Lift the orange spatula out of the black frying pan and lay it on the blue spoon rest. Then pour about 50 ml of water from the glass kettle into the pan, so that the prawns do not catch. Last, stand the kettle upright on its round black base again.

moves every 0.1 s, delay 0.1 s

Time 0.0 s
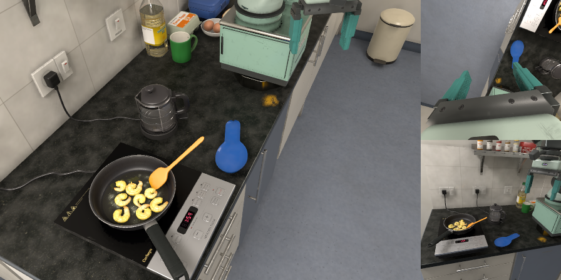C549 R551601397504600492400504492094e496536463

hold
R500501500
R499503499501501500500
R498508497501503499500
R496513494502506499500e503501496
R494518493503508499500e505501495
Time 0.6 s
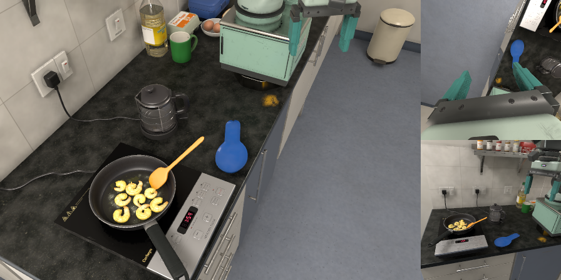C549 R551603396505600493400504494094e496537462

R492522491504510499500e506502493
R489527490504511499500e505503491
R486532488504514499500e506504490
R482535488504516499500e507504490
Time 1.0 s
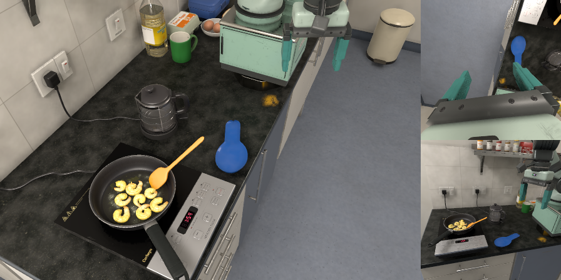C549 R547614392506600498401506511094e499538458

R479536487503517500500e508504489
R475537487503519501500e508504489
R470538487502521502500e509505488
R465537488501521503500e510505489
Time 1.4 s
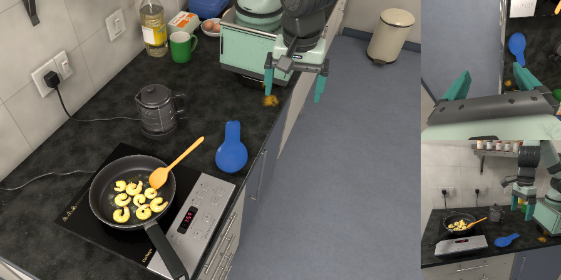C549 R538629387506600502407504537094e502540453

R461535488500521504500e511504489
R457533489499522505500e511504490
R456528491498521506500e511503491
R452524492497521506500e511503492
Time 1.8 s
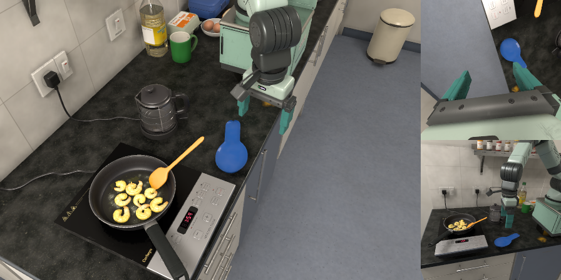C549 R521644382500600501423499563094e506542448

R451519493496520507500e511502493
R452514494495518508500e511502494
R454509495495516508500e510501494
R457505495495515508500e509501495
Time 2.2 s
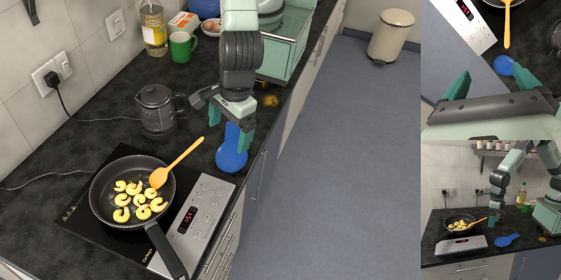C549 R501651379490599497443497582094e510543445

R462502496495513507500e508501496
R466499498495510506500e508500497
R472498499496508505500e507500498
R478497499496506505500e505500498
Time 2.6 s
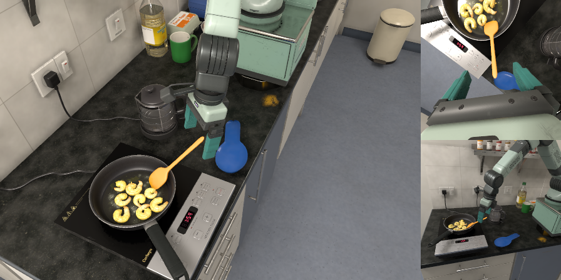C549 R485652378480598492459499591094e513544444

R486498499498504503500e504500499
R492499500499502502500
R498500500
hold
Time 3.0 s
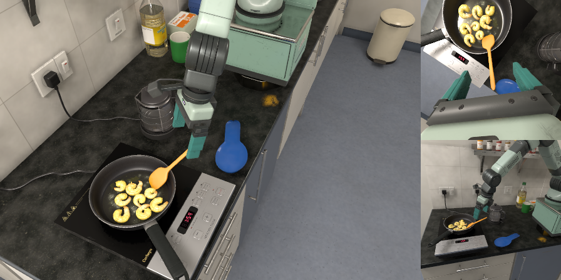C549 R480651377476597491464500593094e514544444

hold
R497510499500501500494
R493521497
R491528496
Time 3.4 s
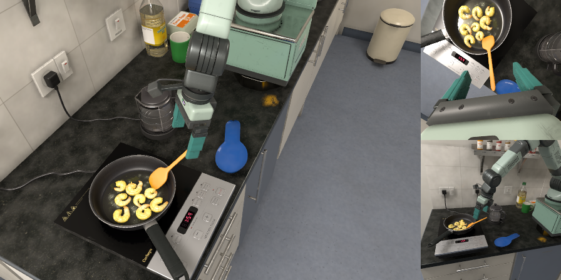C549 R479654377476597491464500593094e513546442

R491529496500500500494
R492527498500500500494
R494522498500500500494
R497512498499500500494
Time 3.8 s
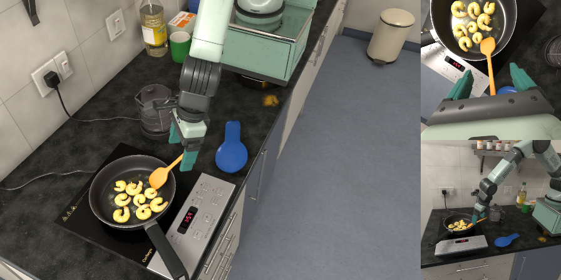C549 R476664376476597491465499593082e511552438

R499504499499500500494
R500500501500500500494
R500500501500500500494
R500500500500500500494
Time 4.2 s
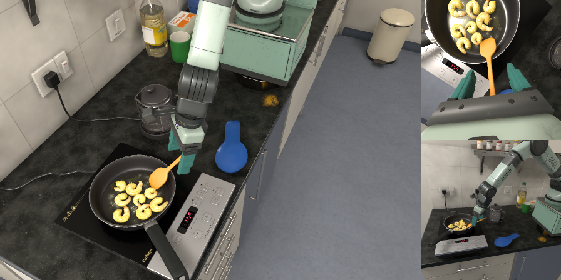C549 R475667375476597491465500594066e510554436

R500500500500500500494
R500500500500500500494
R500500500500500500494
R500500500500500500494
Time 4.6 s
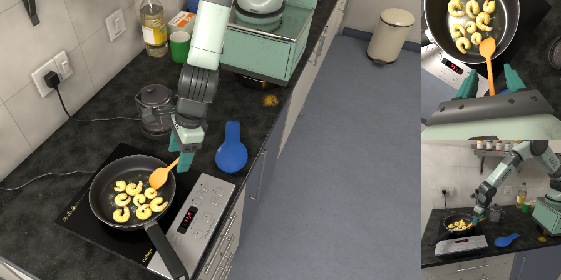C549 R475667376476597491465500594054e510554436

R500500500500500500494
R500500500500500500494
R500500500500500500494
R500500500500500500494
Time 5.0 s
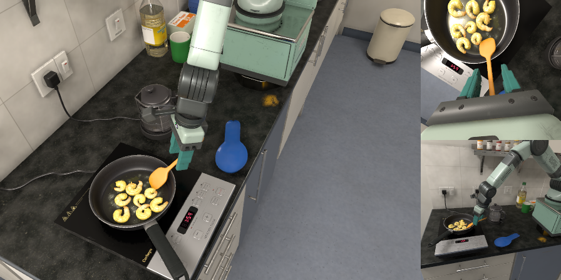C549 R475667375476597491465500594042e510554436

R500500500500500500494
R500500500500500500494
R500500500500500500494
R500500500500500500494
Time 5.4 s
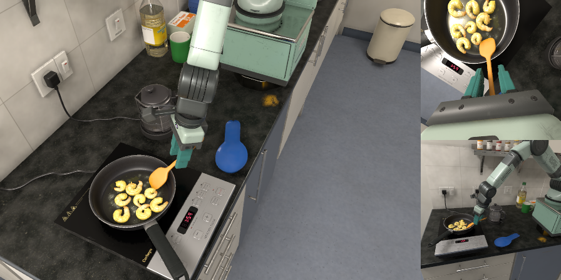C549 R475667375476597491465500594030e510554436

R500500500500500500494
R500500500500500500494
R500500500500500500494
R500500500500500500494
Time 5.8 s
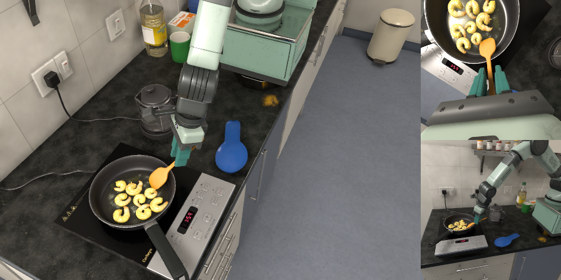C549 R475667375476597491465500594018e510554436

R500500500500500500494
R500500500500500500494
R500500500500500500496
hold
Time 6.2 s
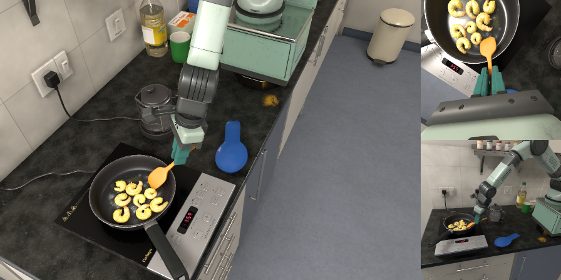C549 R475667375476597491465500594011e510554436

R500500500500500500497
hold
R500500500500500500497
hold
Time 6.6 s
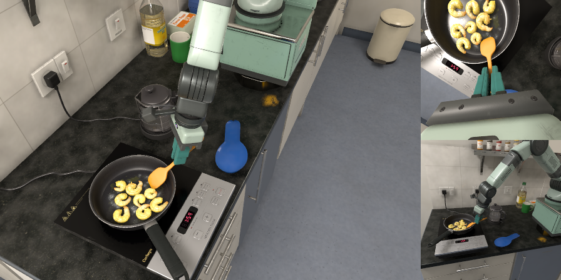C549 R475667375476597491465500594009e510554436

hold
R502486500499498500500
R504471500497495501500
R506459501495491503500
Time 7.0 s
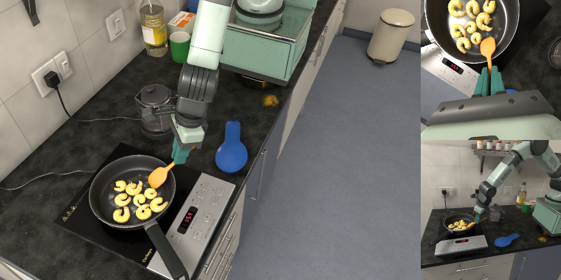C549 R476663375476596489463501593009e511550439

R508457504494488503500
R511465508492487503500
R513481512492486504500
R514494515492485504500
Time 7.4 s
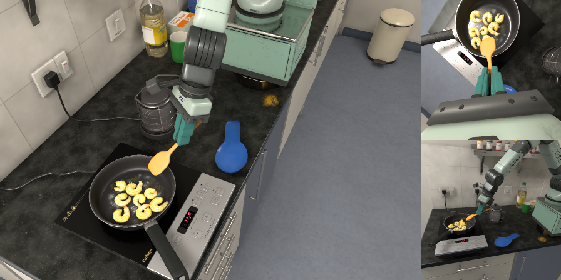C549 R480648378474593475448508585009e514537451

R515501517492485504500
R515505517492485504500
R516507517491484504500
R516509518492485503500
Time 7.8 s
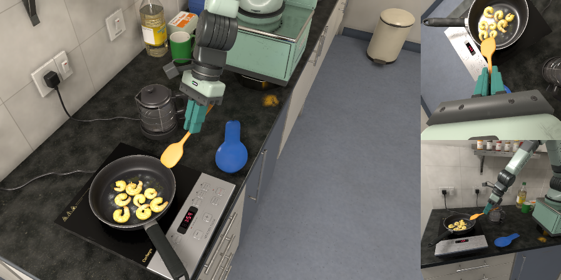C549 R486649385476588459430513570009e521533455

R518513520492485503500e524501494
R517517519491485504500e521507487
R518521520491485504500
R519527522491485504500
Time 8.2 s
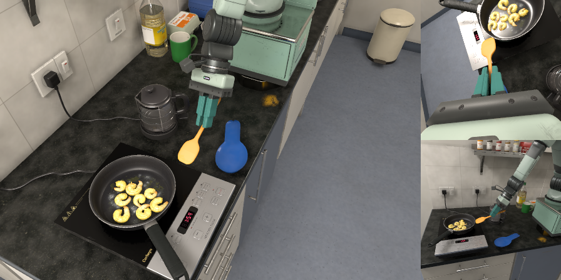C549 R493655393482581444415517550009e530535450

R520532523491485504500
R520536524492485504500
R520537523492486504500
R520538522493487503500
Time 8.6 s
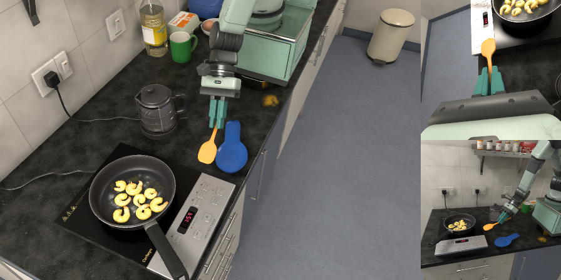C549 R501668403491573432406516529009e532551434

R518535520493489502500
R515529517494491502500
R512523514496493502500e500545480
R507513507497495501500e503528489
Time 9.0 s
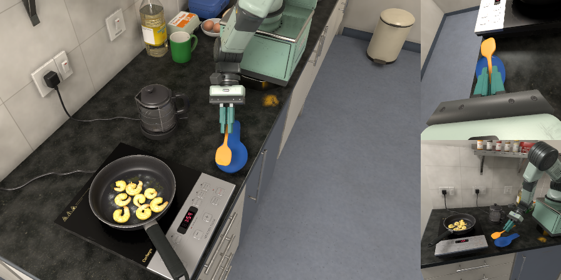C549 R508682411499566425402514513009e530573422

R502504502
hold
R500500500
R501502501
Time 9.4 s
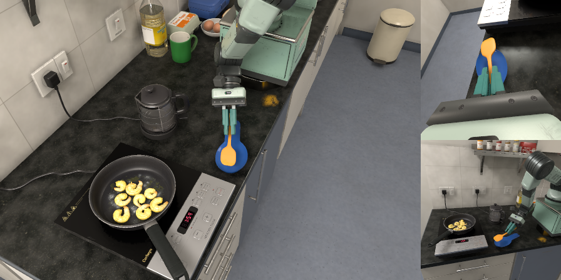C549 R509684412501565424401514510009e531576421

R504511507e512522493
R507520513499500500500e517539489
R508523512e518544489
R505520507499500500514e516536493
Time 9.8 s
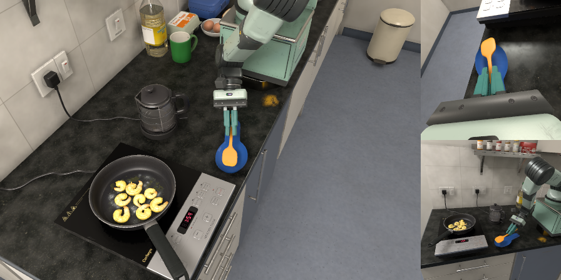C549 R511690416501564424401514510009e536589418

R502512503e511521497
R500504501
hold
hold
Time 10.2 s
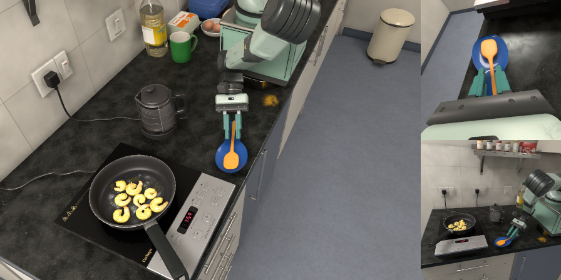C549 R512694417501564423401514510023e539594417

hold
R496488492501505500500
R491476484502511501503
R485471481503516501500
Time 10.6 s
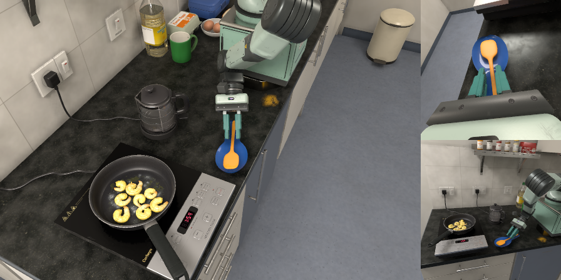C549 R511691414498564424402514514023e540585419

R482475485504518501504
R479480492504518501500
R479485498504519501500
R479488503504519501500
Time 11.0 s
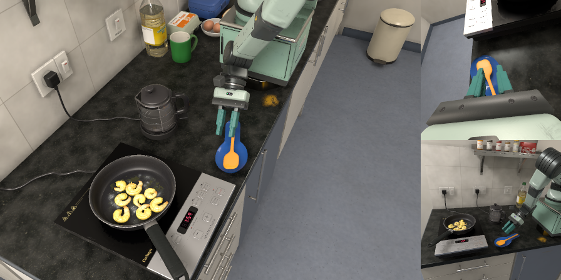C549 R504682409481568429407511536027e543570424

R481489506504519501505
R482489509504519501500
R484489512504519501500
R485489515504519501500
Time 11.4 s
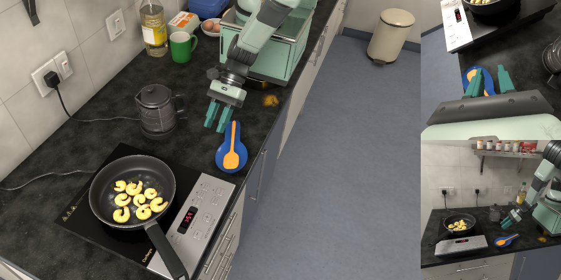C549 R496677412462571441420508560032e547561429

R485489517504519501505
R486490519504519501500
R487491521505519501500e512489511
R488491523505519501500e513492509
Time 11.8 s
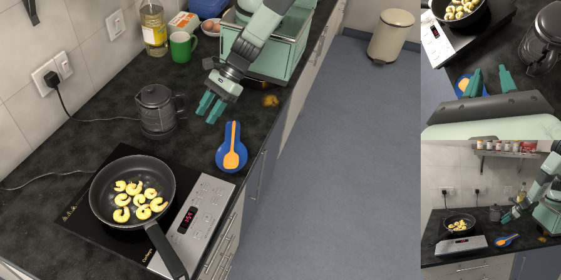C549 R489672420446574460443502582037e552553435

R489492524504518501504e515495508
R489494527504518501500e517500505
R489495529504519501500e517504503
R490498529504519502500e516508500
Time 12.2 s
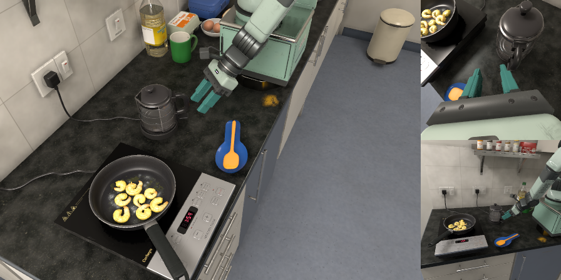C549 R484669430437575480466497594041e559552438

R492501528504517501503e514511497
R493504525503514501500e511513495
R495504520503511501500
R497503512
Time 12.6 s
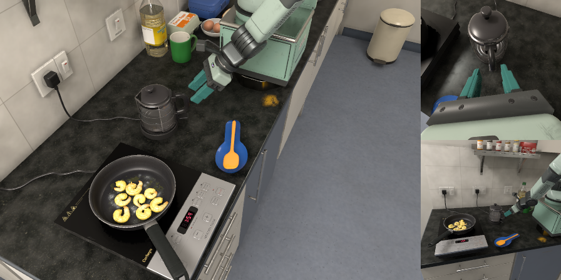C549 R482669440434575497486492599044e562555436

R499501504
hold
R500500500500500500500
R499502499499500500500
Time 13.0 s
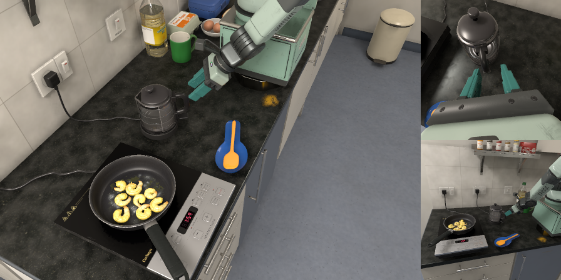C549 R481670444433574502492490599044e563558435

R491510496497499500500
R484519493494497500497
R480524493493497500500
R480525494494497499500
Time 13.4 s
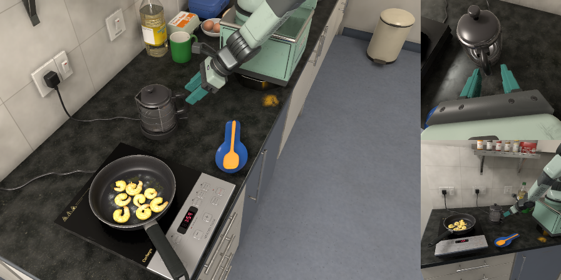C549 R476675442433574496490496599044e550561429

R481522495497498499497
R484517497
R491510499
hold
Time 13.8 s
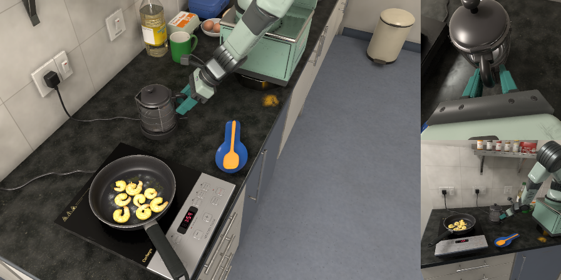C549 R469683440434574492488500599038e540567425

hold
R499499500500500500462
hold
hold
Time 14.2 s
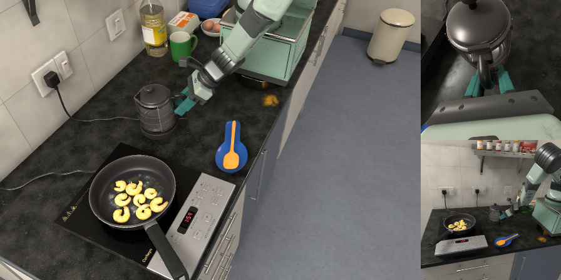C549 R469684440434575491487500599020e539567425

R499500501
hold
hold
R499491501
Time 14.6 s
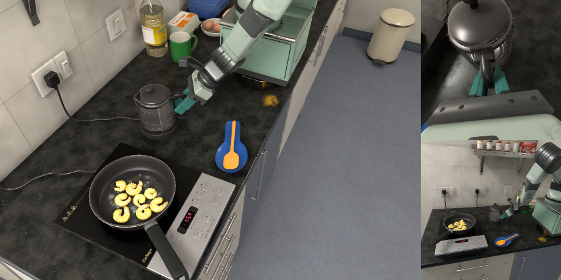C549 R469684440434575491487500599020e539567425

R499480501e502480510
R498467500e508469517
R500460499e515467521
R501461499
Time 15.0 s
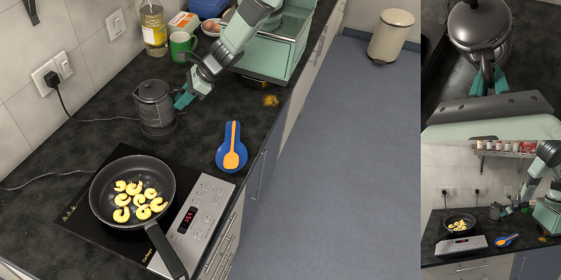C549 R469675440435576492487500599020e540555432

R500468500
R500481500
hold
R500498500
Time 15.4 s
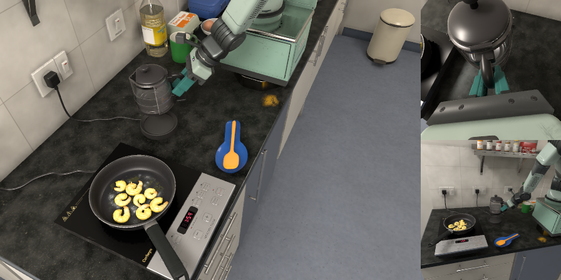C549 R469665440435576492487500599020e544548437

hold
hold
hold
R506489487500496501500
